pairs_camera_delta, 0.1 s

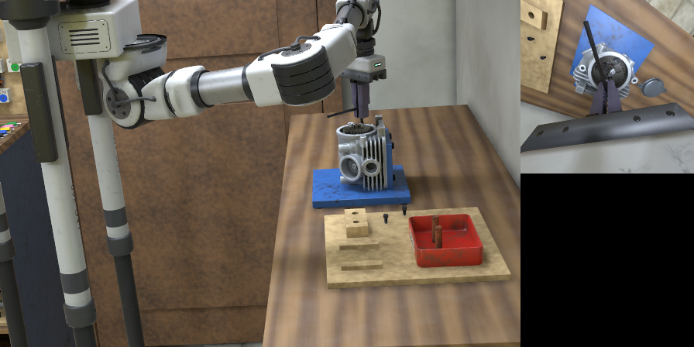R 211 -129 1811, 8 94 32, -58 -22 78, 4. Base. Camera 657, -8 -94 -32

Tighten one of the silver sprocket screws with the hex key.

position x=+0 y=+4 z=+1 grip=-4
